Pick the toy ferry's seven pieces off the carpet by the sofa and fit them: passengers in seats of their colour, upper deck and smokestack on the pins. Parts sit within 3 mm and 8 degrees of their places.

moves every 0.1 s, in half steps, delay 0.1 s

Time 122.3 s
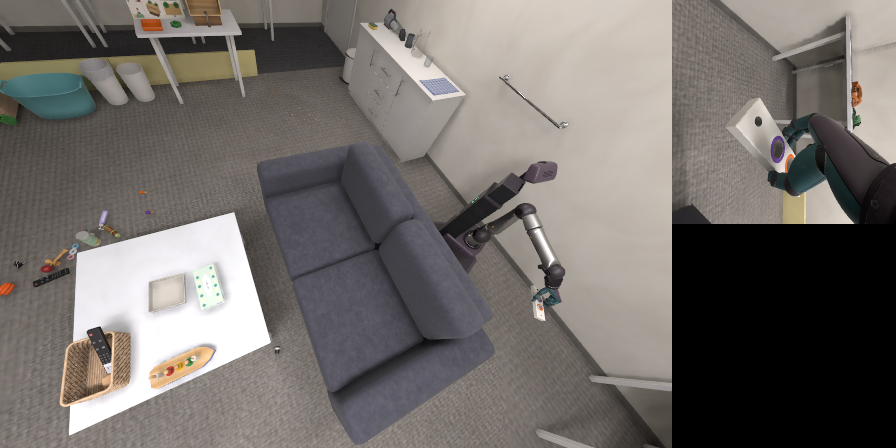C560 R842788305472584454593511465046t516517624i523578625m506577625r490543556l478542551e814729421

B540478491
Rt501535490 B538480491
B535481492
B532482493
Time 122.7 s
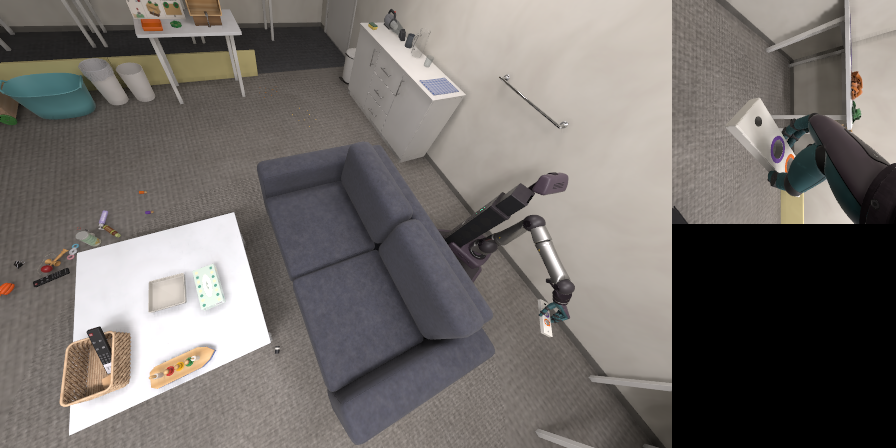C560 R844788285471584455592511462046t516517624i523578625m506577625r490543556l478542551e819729402

B529484493
B526486494
B523488495
B519489496
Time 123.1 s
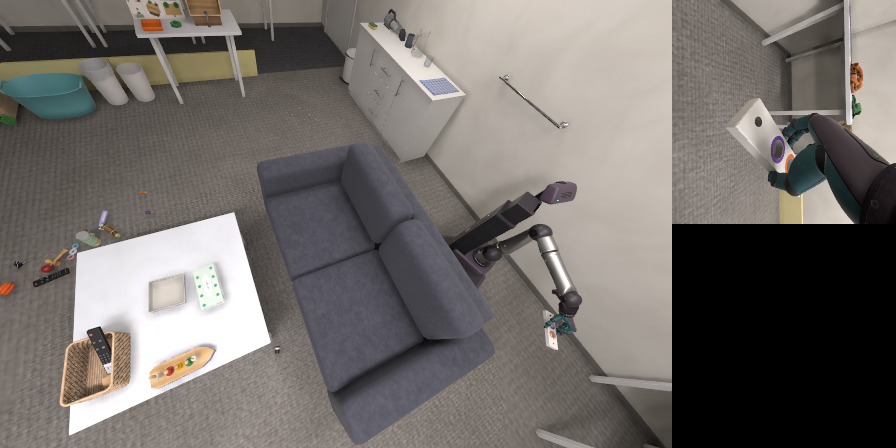C560 R845788271470584455591511460046t516517624i523578625m506577625r490543556l478542551e822729388

B516491496
B513493497
B510495497
B506497498
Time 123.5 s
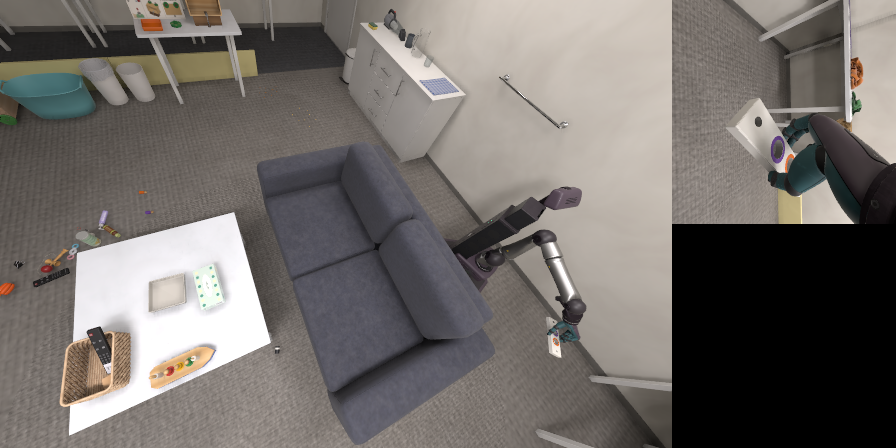C560 R845788263470584456591511459046t516517624i523578625m506577625r490543556l478542551e823729380

hold
hold
hold
hold
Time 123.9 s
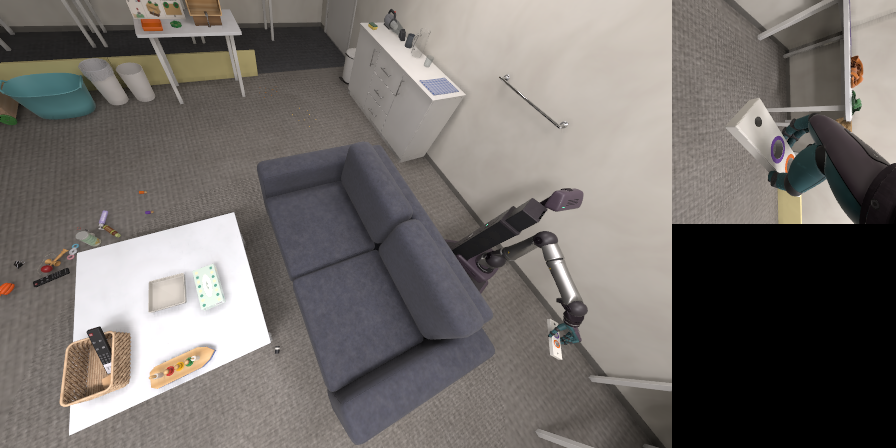C560 R845788261469584456590511459046t516517624i523578625m506577625r490543556l478542551e824729379

hold
B502501498
B507502493
B513503487
B520505481
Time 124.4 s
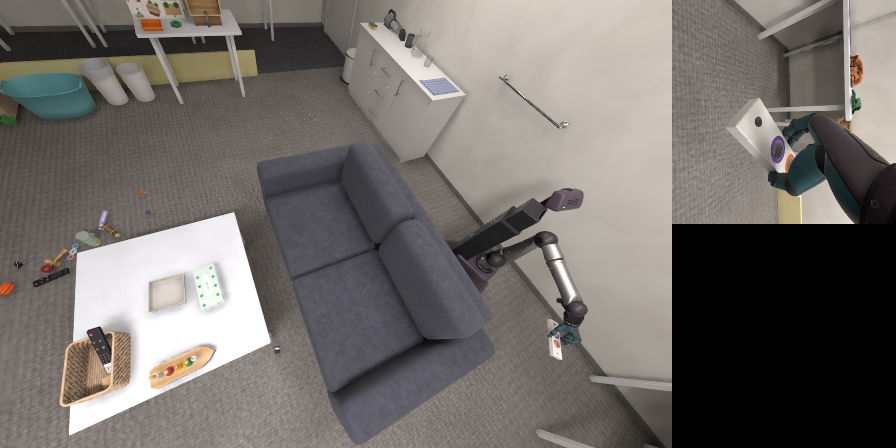C560 R845787260469584456590511458046t516517624i523578625m506577625r490543556l478542551e825729378

B526506475
B532508469
B537509464
B542510459
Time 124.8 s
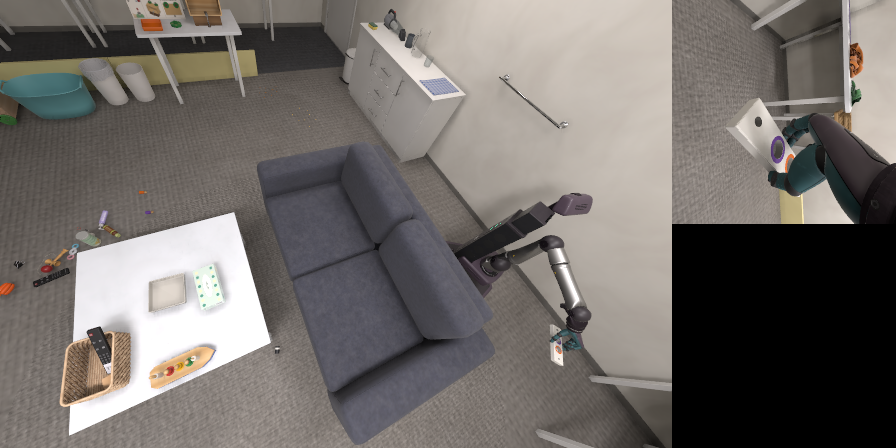C560 R844787253466584458587511452046t516517624i523578625m506577625r490543556l478542551e832729372

B547511454
B552512449
Rt500535490m500480493 B557513444
B561513440
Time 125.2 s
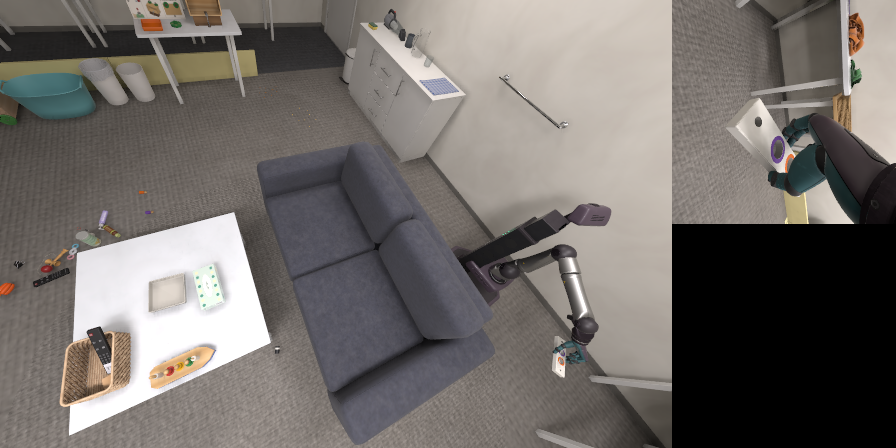C560 R842787238461584463580511442046t516517624i523578625m506577625r490543556l478542551e844729358

B564513437
B567514434
B570515431
B573515429
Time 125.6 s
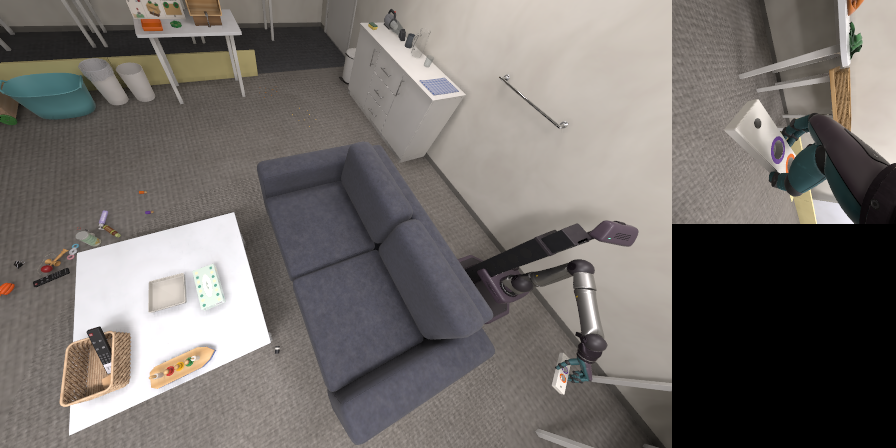C560 R834787220455584470569511428045t514517624i524577625m507577625r490543556l478542551e859729337

B575515428
Rt503534490 B576515426
B576516425
B576516425
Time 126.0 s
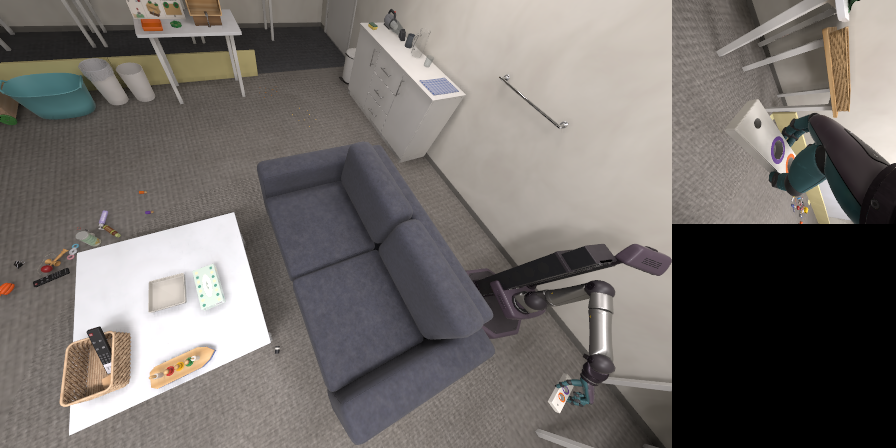C560 R821788197449584482550511414046t514517624i524577625m507577625r490543556l478542551e872729302

B576516426
B576515426
B574515428
B572515429
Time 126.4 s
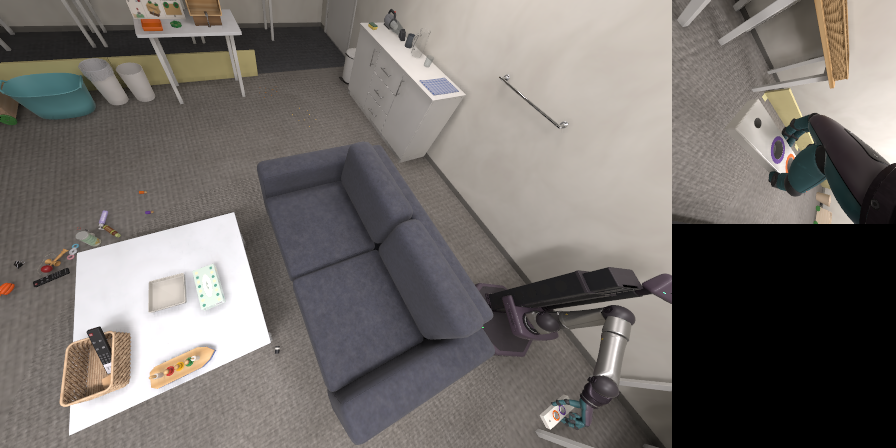C560 R806787182447584491533511406046t515516624i524577625m507577625r490543556l478542551e876729279

B569515432
B567514434
B564513438
Rt504535490 B560513441
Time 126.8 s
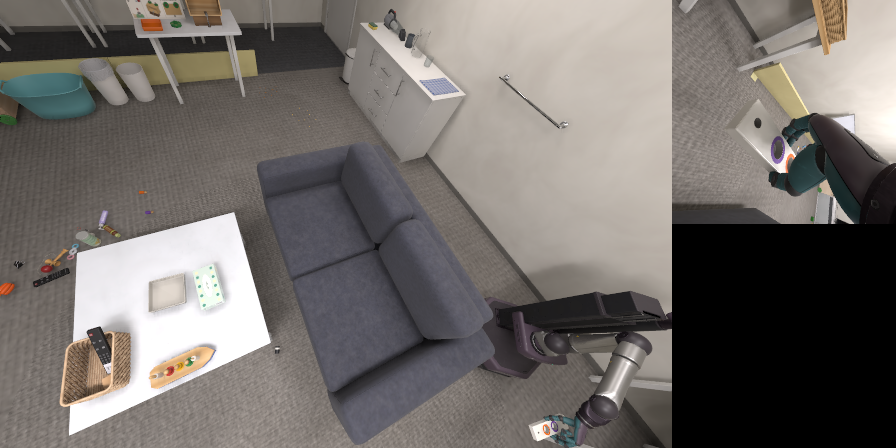C560 R788788169446584502514511402046t515516624i524577625m507577625r490543556l478542551e875729251

B556513445
B551512449
B547511455
B541510460
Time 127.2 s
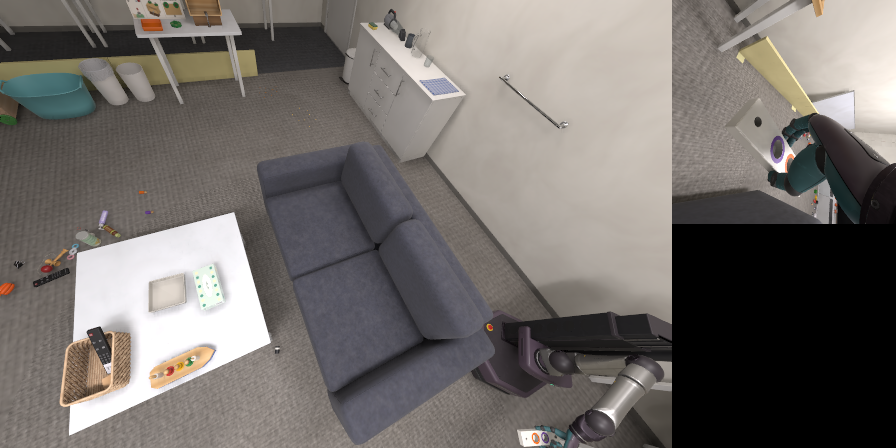C560 R771788162447584511498511401046t516516624i524577625m507577625r490543556l478542551e871729229

B536509465
B530507470
B524506476
B518504482
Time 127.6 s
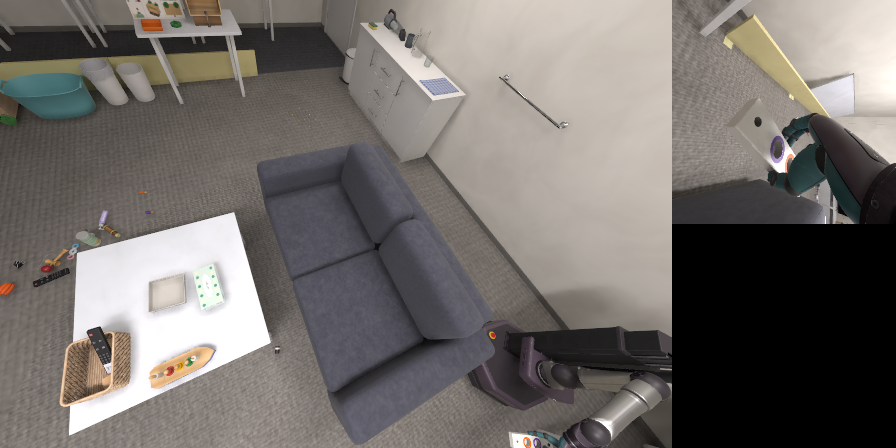C560 R760788158449584516488511401046t516516624i524577625m507577625r490543556l478542551e866729214

B512503488
B506502494
hold
hold
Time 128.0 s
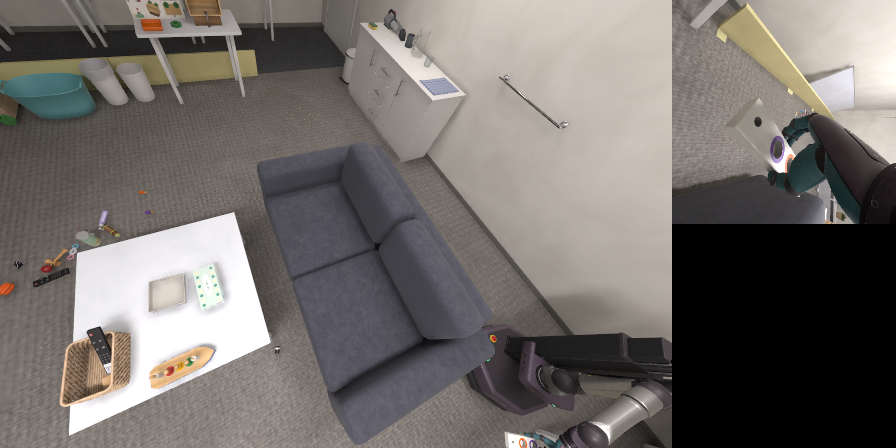C560 R755788158449584518484511402046t516516624i524577625m507577625r490543556l478542551e864729209

hold
hold
B501500499
B505501496
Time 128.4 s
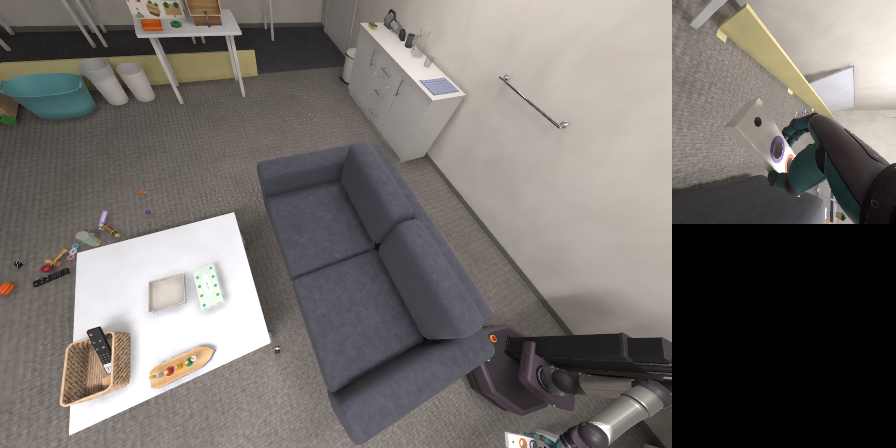C560 R756788158449584518484511402046t516516624i524577625m507577625r490543556l478542551e864729209

B511503489
B519505481
B527507474
B534508468
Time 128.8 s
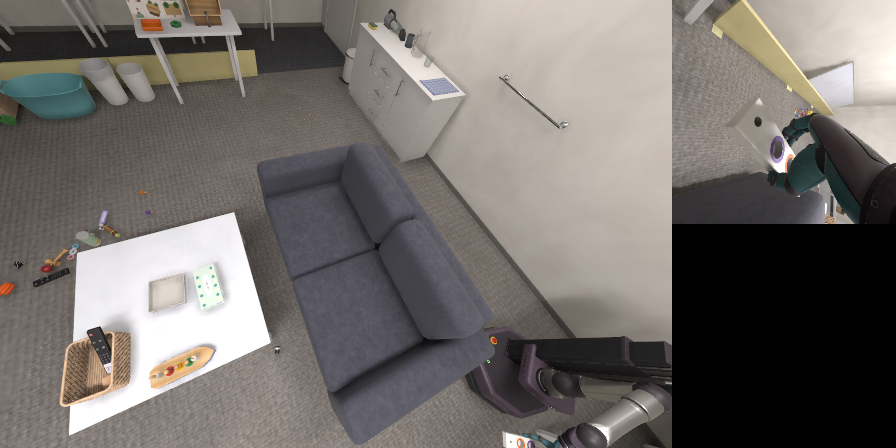C560 R751787157450584520480511403046t516516624i524577625m507577625r490543556l478542551e862729206

B540509461
Rt501535490i498486498m499480494 B546510455
B552512449
B558513445
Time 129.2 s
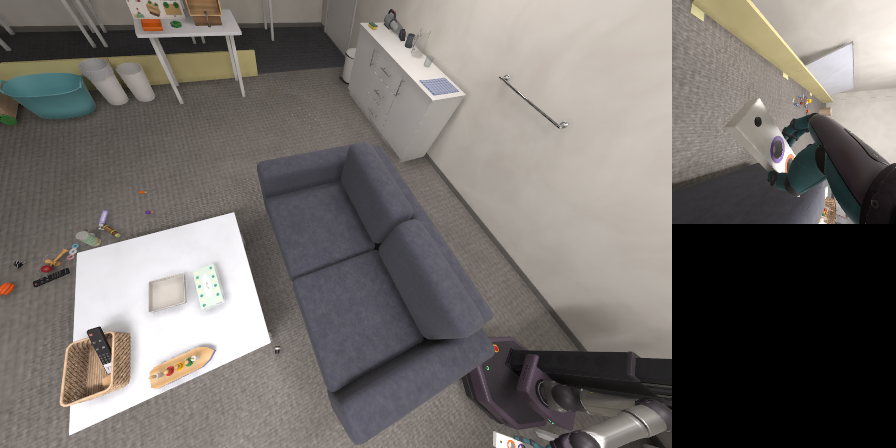C560 R738787156453584525469511406046t516516624i523578625m507577625r490543556l478542551e855729192

B562514440
B566514436
B569514433
B572514430
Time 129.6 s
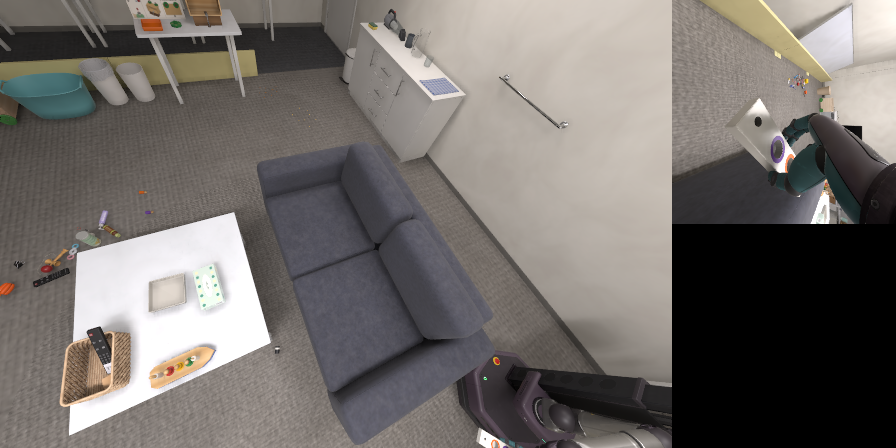C560 R719787156458584533453511412046t516517624i523578625m507577625r490543556l478542551e840729172

B574515429
B575515428
B575515428
B575515428
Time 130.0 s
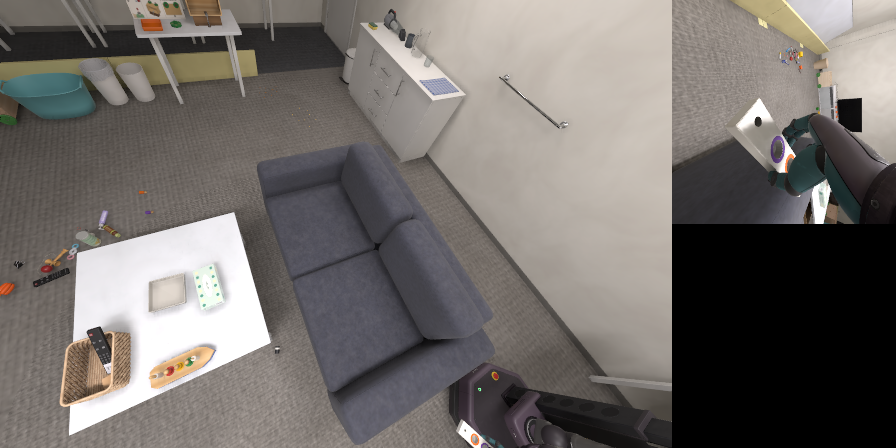C560 R696787161465584541436511424046t516517624i523578625m507577625r490543556l478542551e818729153

B573515429
B571514431
B568513434
B564513438
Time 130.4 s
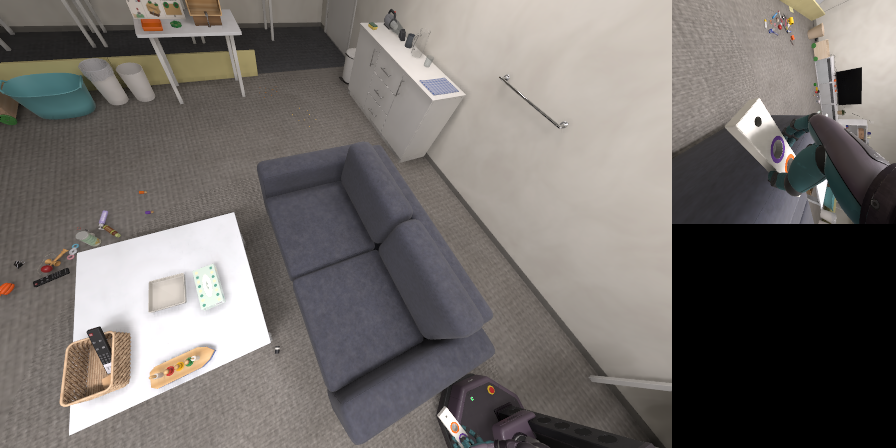C560 R675788170475584547422511438046t516517624i523578625m507577625r490543556l478542551e793729137

B560513442
B555513447
B550511452
B543510458
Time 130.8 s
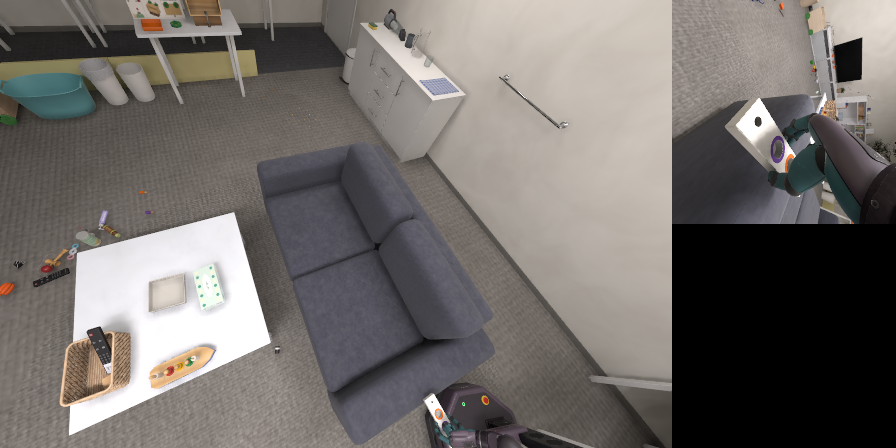C560 R659788181483584551413511451046t516517624i523578625m507577625r490543556l478542551e769729129

B537508464
B530508470
B523506477
B515504485
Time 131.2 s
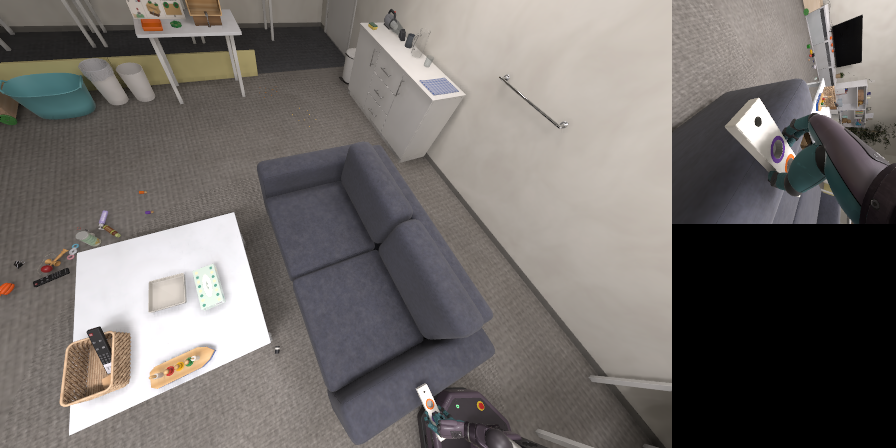C560 R651788189488584552409511460046t516517624i523578625m507577625r490543556l478542551e754729126

B508502492
hold
hold
hold
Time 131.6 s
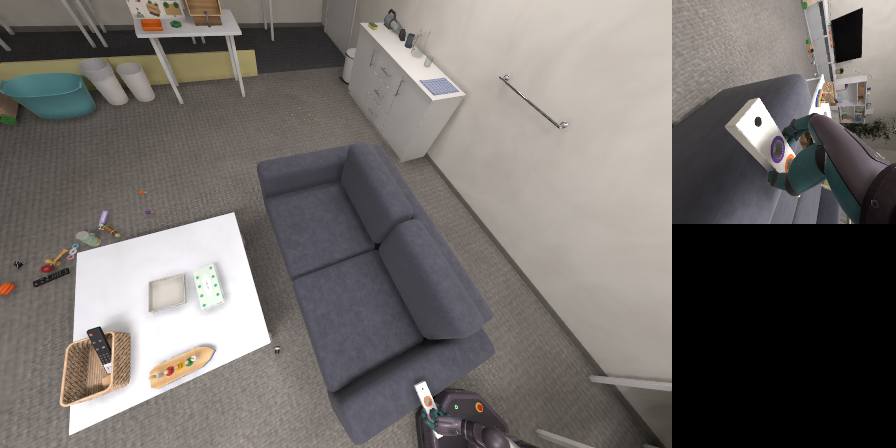C560 R649788190489584553408511462046t516517624i523578625m507577625r490543556l478542551e750729125

B501501499
B503503498
B507505496
Rt500535490i500486497 B510508495
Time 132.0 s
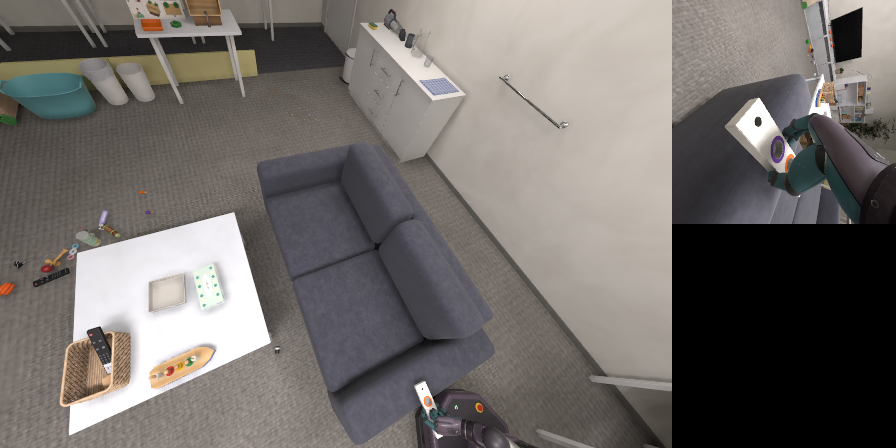C560 R649788190489584553408511462046t516517624i523578625m507577625r490543556l478542551e750729125

B513510492
B516513491
B519516489
B522519487
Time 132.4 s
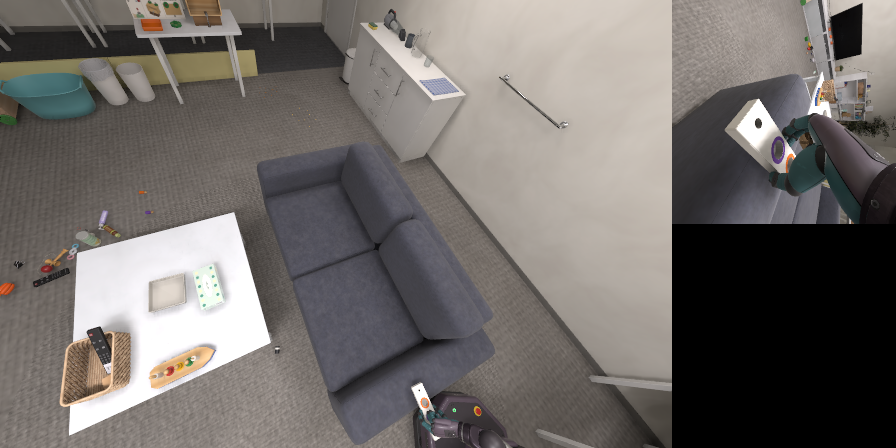C560 R645788189490584553407511464046t514517624i524577625m507577625r490543556l478542551e745729122

B525521485
B528523483
Rt503535490 B530525482
B533527480
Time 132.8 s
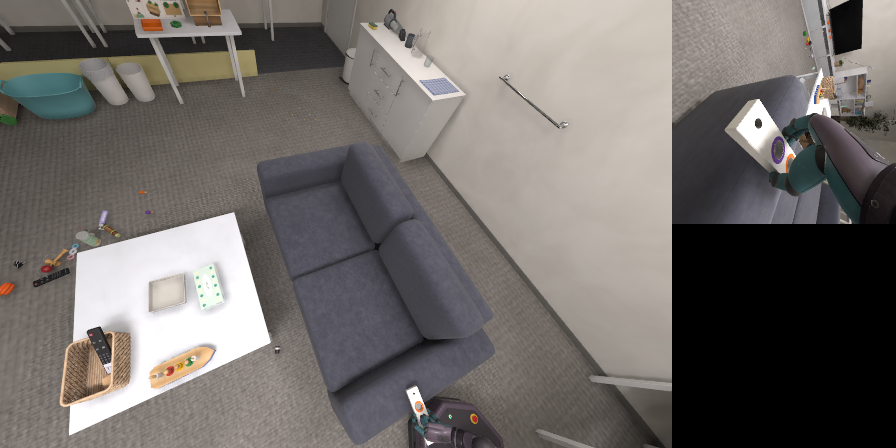C560 R637788185492584553406511469046t514517624i524577625m507577625r490543556l478542551e734729114

B536530479
B539532477
B542534475
B544535474
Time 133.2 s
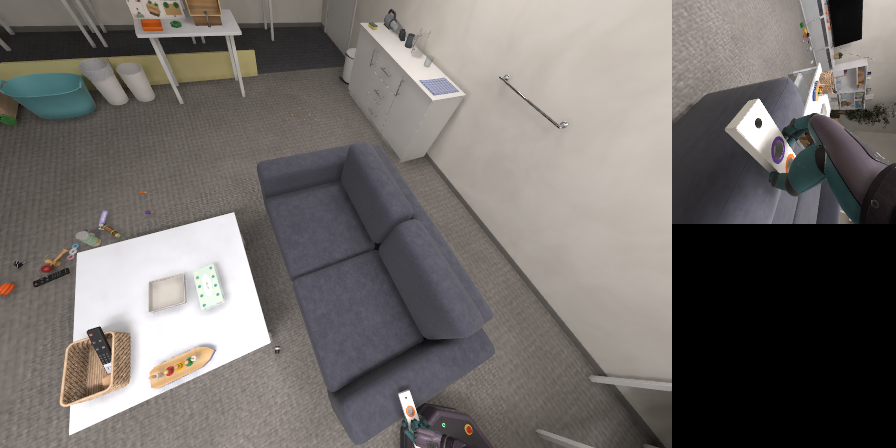C560 R625788182496584554404511475046t514517624i524577625m507577625r490543556l478542551e719729105

B546537473
Rt504535490 B548539472
B551541470
B553542469
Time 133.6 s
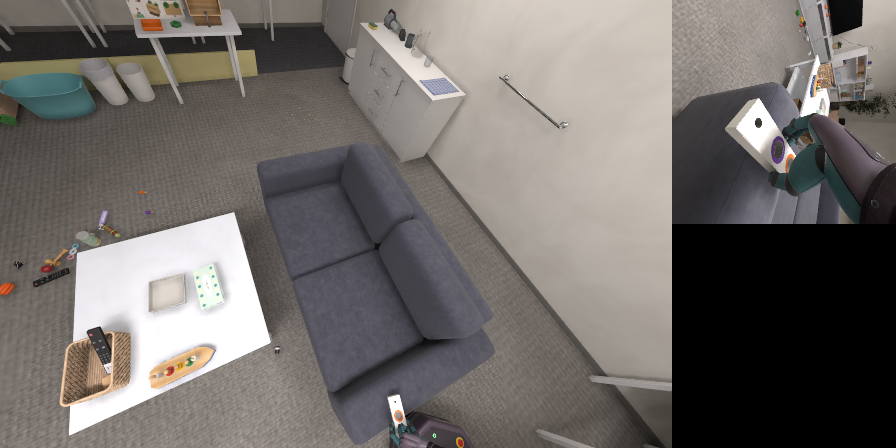C560 R611788178500584554402511482046t515517624i524577625m507577625r490543556l478542551e698729095

B554543468
B555545468
B557546467
B559547466
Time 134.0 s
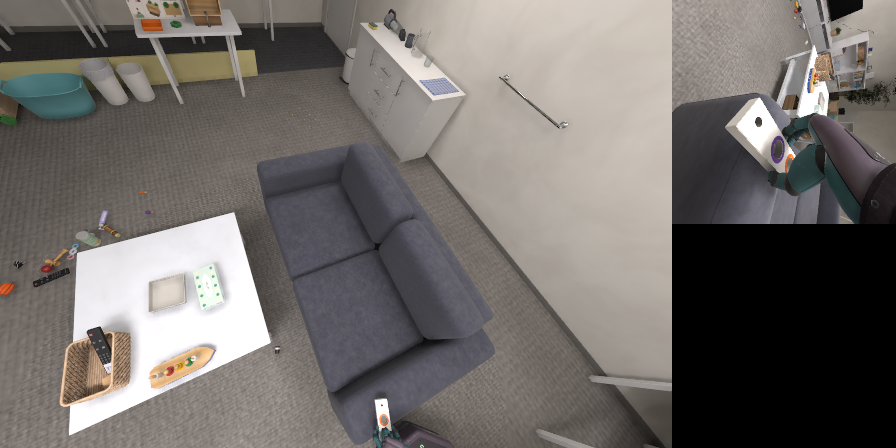C560 R591787175506584554401511492046t516517624i524578625m507577625r490543556l478542551e666729082

B560547465
B561548464
B561549464
B562550463
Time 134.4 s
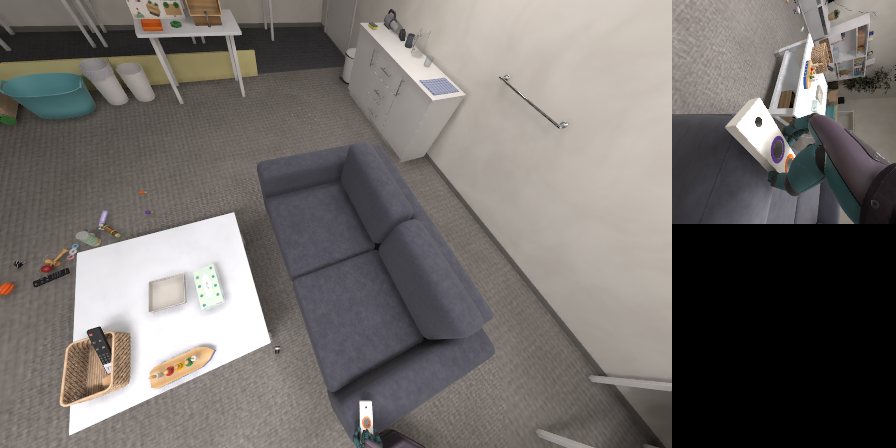C560 R574788174510584553401511501046t516517624i524578625m507577625r490543556l478542551e644729076

B563550463
B563550463
B563550464
B563550463
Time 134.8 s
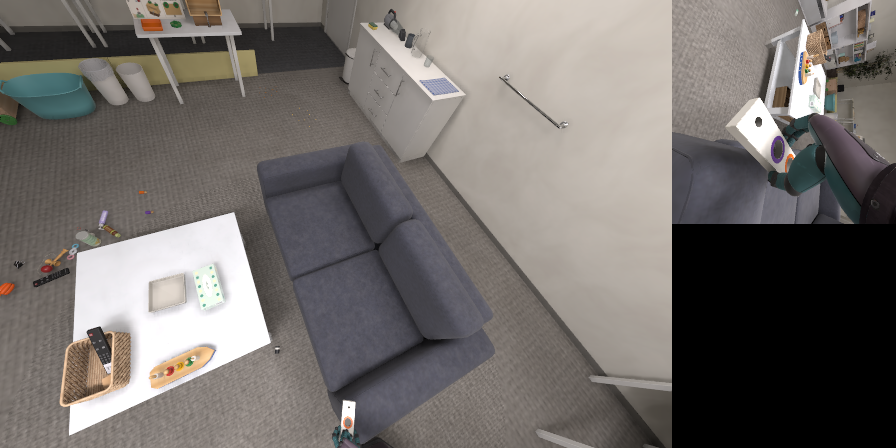C560 R553788175516584551401511512046t516517624i524578625m507577625r490543556l478542551e613729069

B563550463
B562550463
B562549464
B561549464
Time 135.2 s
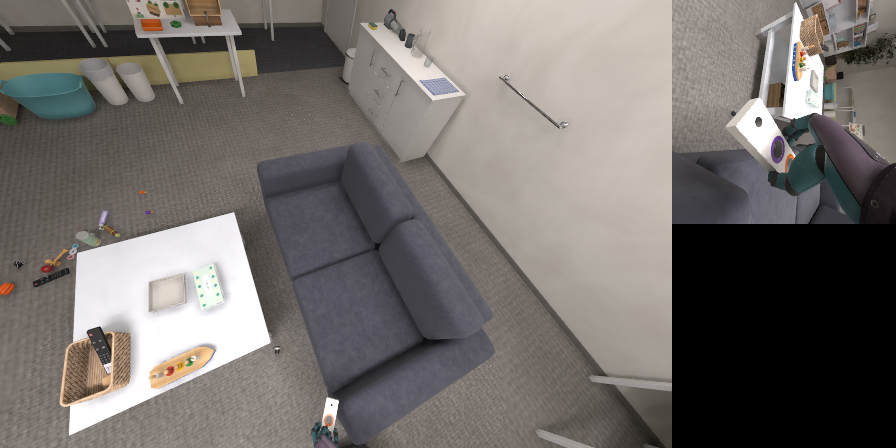C560 R533788178521584549403511522046t516517624i524578625m507577625r490543556l478542551e582729067

B560548465
B559547466
B558546466
B557545467
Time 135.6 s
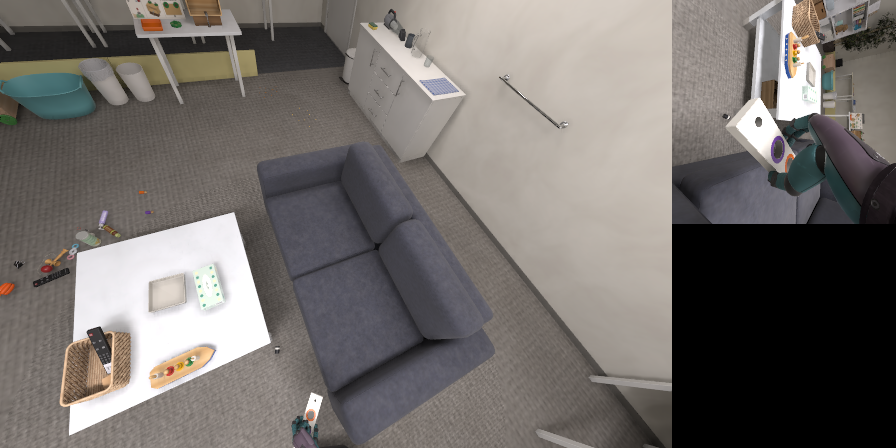C560 R514788183526584547406511532046t516517624i524578625m507577625r490543556l478542551e551729067

B555544468
B553543469
B551542469
B549540470
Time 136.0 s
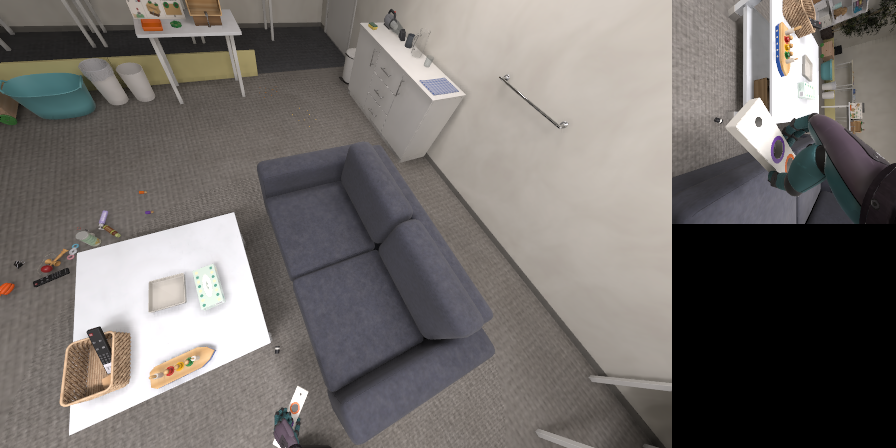C560 R498788189530584544409511540046t516517624i524578625m507577625r490543556l478542551e523729070

B548538472
B545537474
B543535475
B540533476
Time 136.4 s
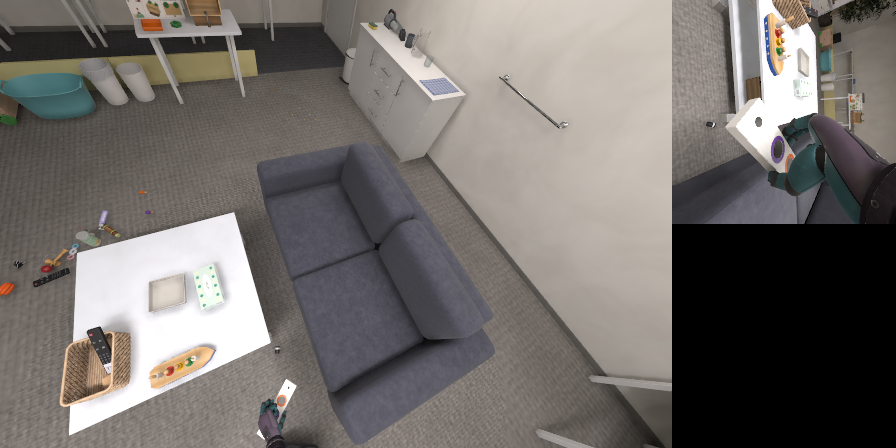C560 R482788196534584542413511548046t516517624i524578625m507577625r490543556l478542551e494729077

B538530478
B535529479
B532527481
B529524483
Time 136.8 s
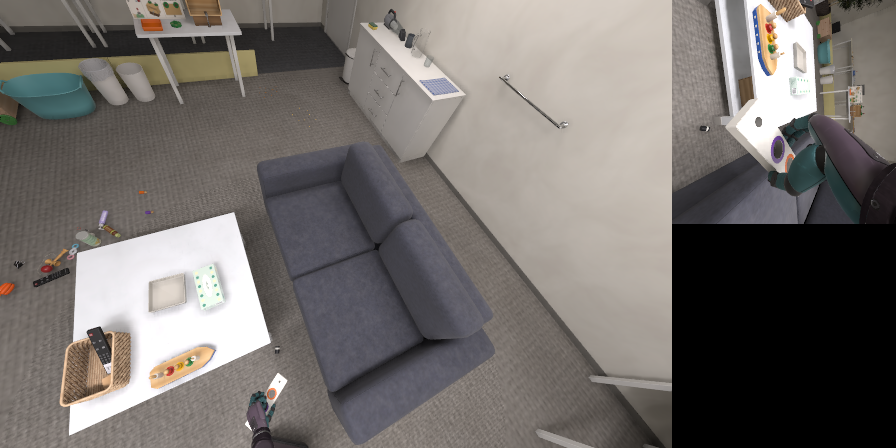C560 R473788201536584540416511553046t516517624i524578625m507577625r490543556l478542551e481729081

B527522485
B524519486
B521517487
B517514489
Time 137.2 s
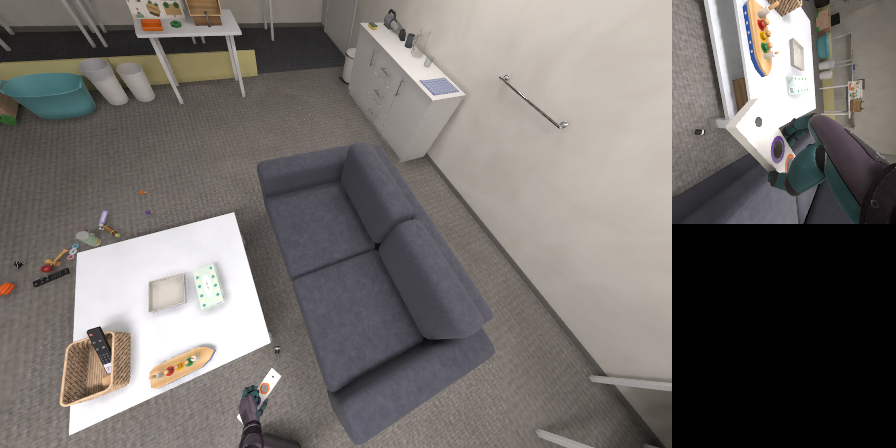C560 R466788206538584538418511556046t516517624i524578625m507577625r490543556l478542551e467729085

B514512491
B511510494
B508507496
B504504497
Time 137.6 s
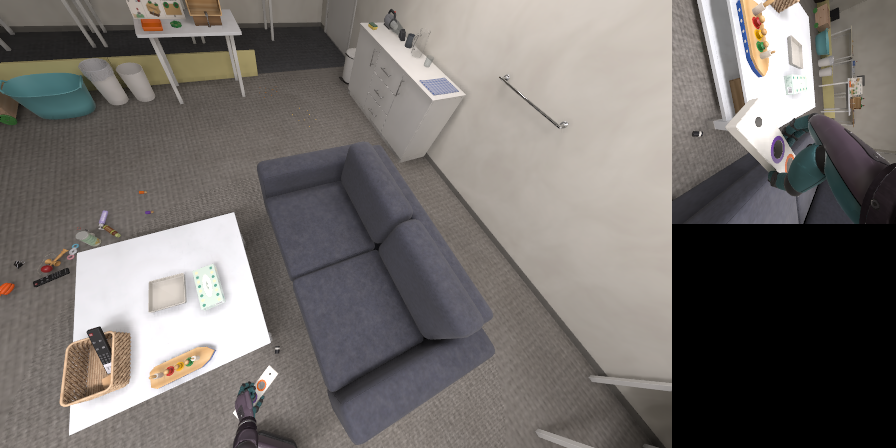C560 R462788208539584537420511558046t516517624i524578625m507577625r490543556l478542551e460729088

hold
hold
hold
hold
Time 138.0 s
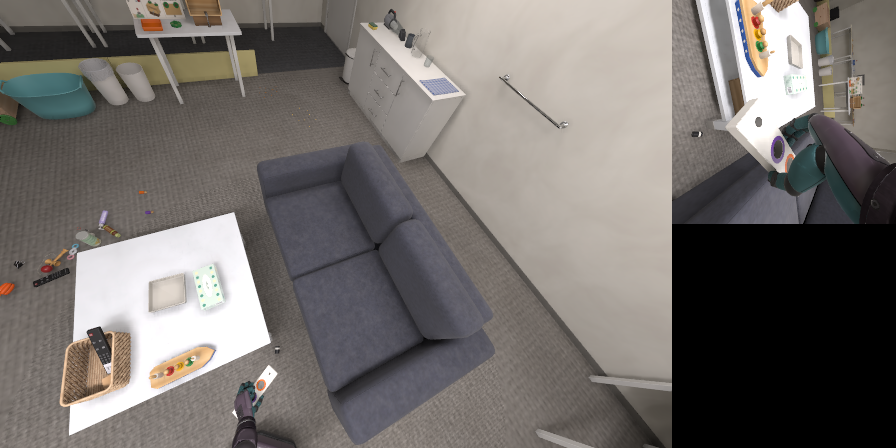C560 R462788208539584537420511559046t516517624i524578625m507577625r490543556l478542551e459729088

R464504521502506501500
R428512542503512503500
R391518559503516505500
R377520563503518505500
R368518559505520505500
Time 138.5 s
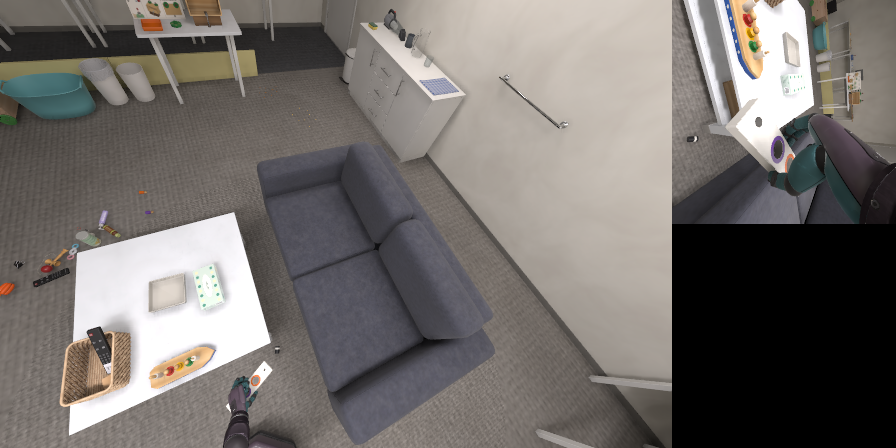C560 R453789213540585535423510563046t516517624i524578625m507577625r490543556l478542551e461729093

R363518554505520505500
R361518548505520505500
R360518542505520505500
R358520534505518505500
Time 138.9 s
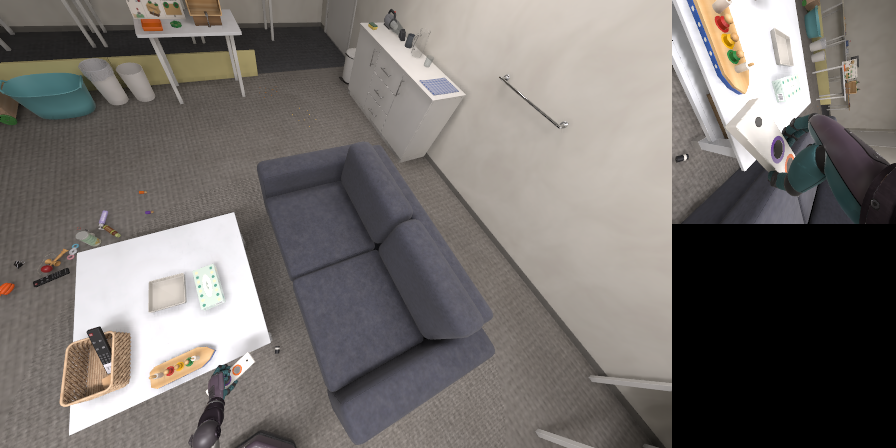C560 R431793223542585533430507571046t516517624i524578625m507577625r490543556l478542551e460731106

R357520528505518505500
R357520520503518505500
R356520516503518505500
R356520508503518503500
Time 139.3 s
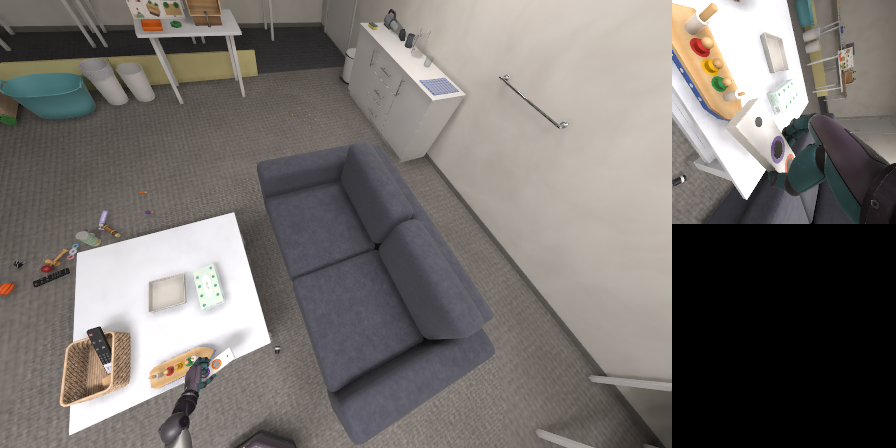C560 R408796228543585530438504578046t516517624i524578625m507577625r490543556l478542551e450735118

R355520504503518503500
R355520498503518503500
R358524493503518503500
R372536490502516501500
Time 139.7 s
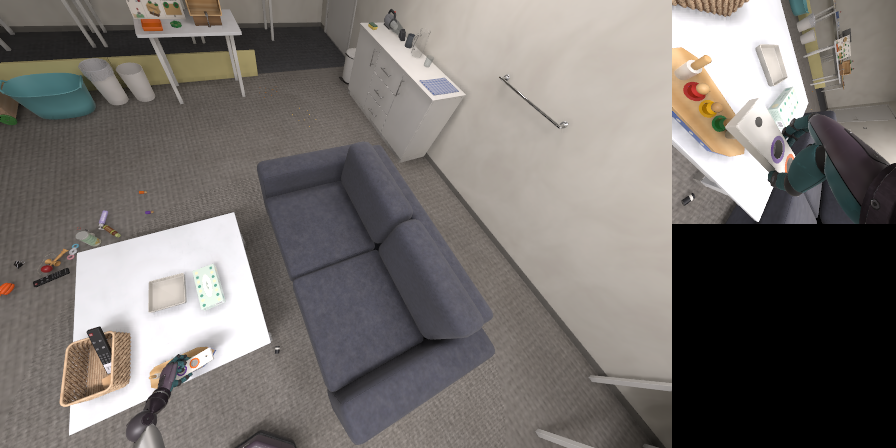C560 R384800229544586526447501585046t516517624i524578625m507577625r490543556l478542551e436742127

R392546489502512501500e421556531
R430552490
R461550493500504502500
R487534497
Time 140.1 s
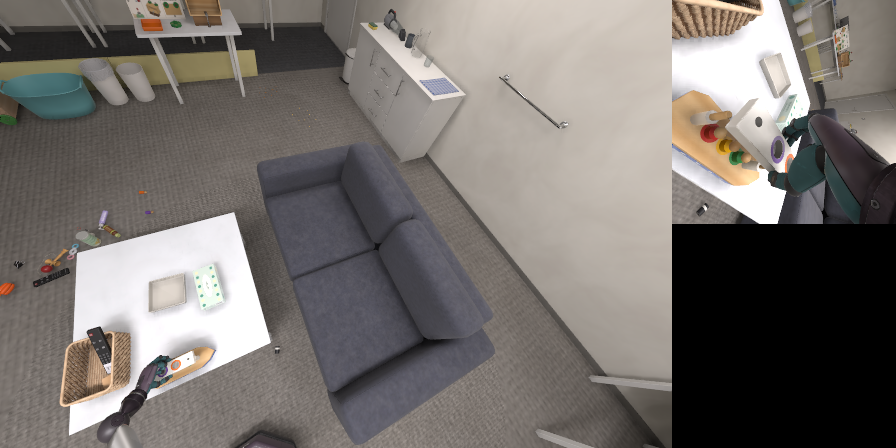C560 R365807228545586524454500589046t516517624i524578625m507577625r490543556l478542551e422751133

hold
hold
hold
R502498500
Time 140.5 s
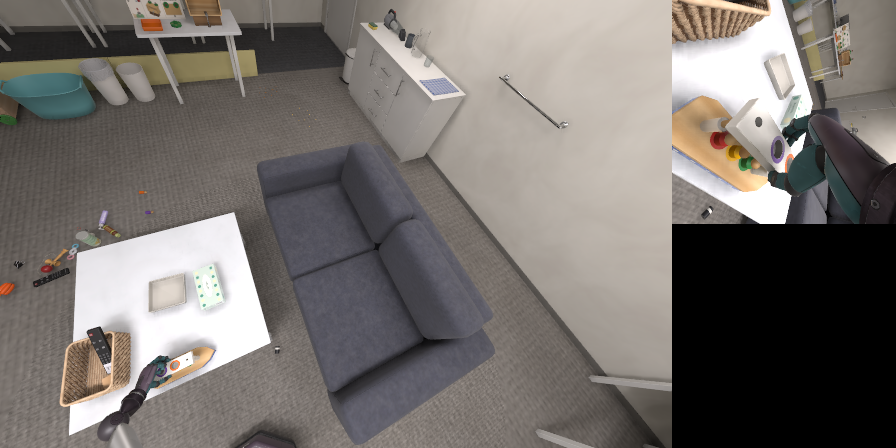C560 R363812227545586523454500589046t516517624i524578625m507577625r490543556l478542551e420753133

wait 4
R502496500
hold
hold
R502498500
R502502501500502498500
R502504501
R500508502
R500508500
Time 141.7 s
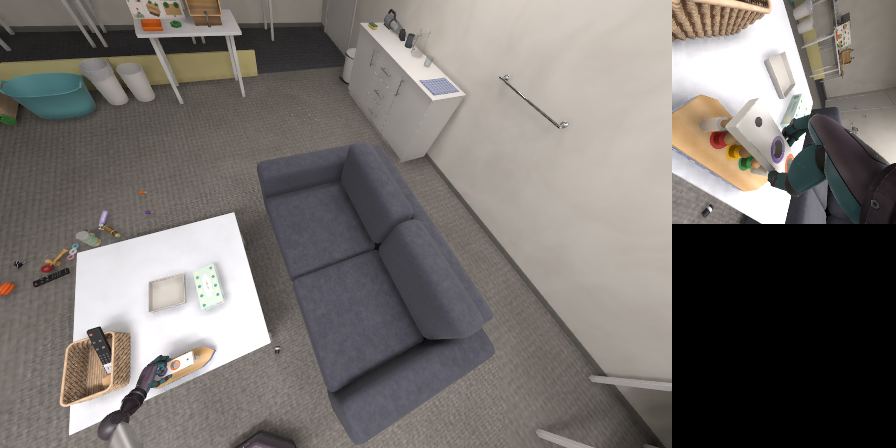C560 R363812228546586523455501589046t516517624i524578625m507577625r490543556l478542551e419754134

R500508500
R502506500
R502506500
R502506500
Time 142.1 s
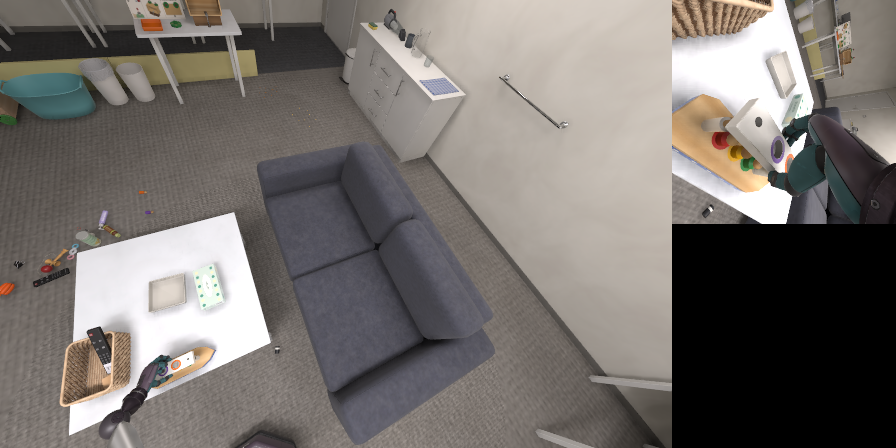C560 R363814228546586523455501589046t516517624i524578625m507577625r490543556l478542551e419754134

R501508498
R501510498
R501512498
R502512500
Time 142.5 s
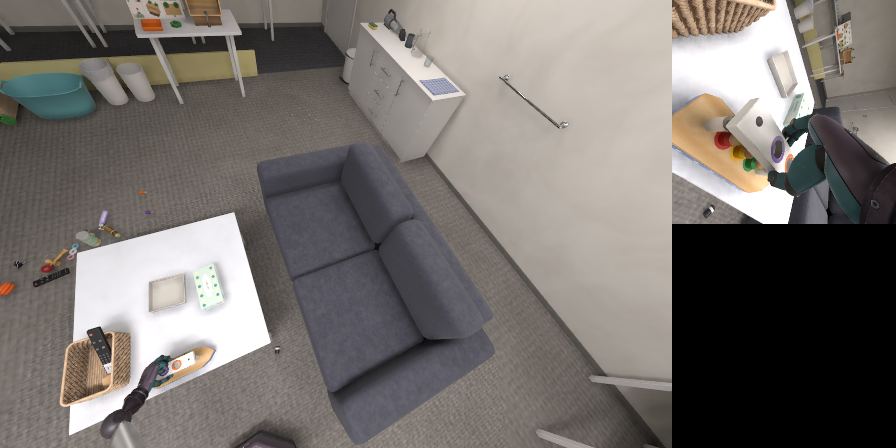C560 R363815228546586523455501589046t516517624i524578625m507577625r490543556l478542551e419754134

R502514500
R502514500
R502514500
R502510500
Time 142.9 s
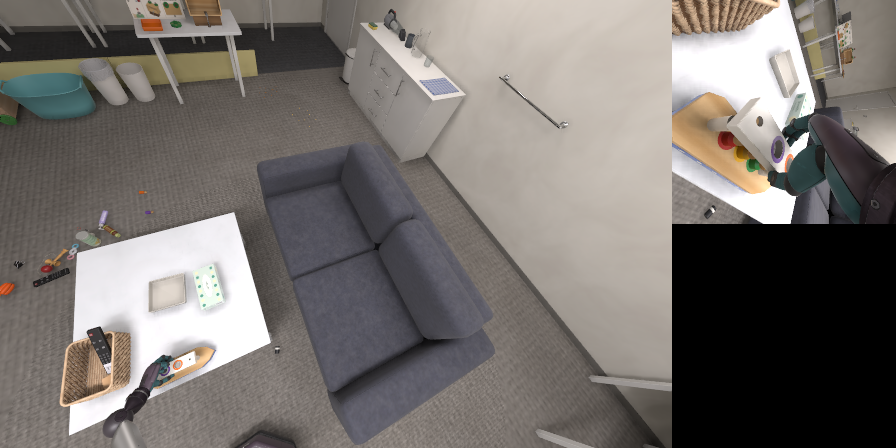C560 R363818228546586523455501589046t516517624i524578625m507577625r490543556l478542551e419754134

R502508500
R502506500
R502506500
R502508500
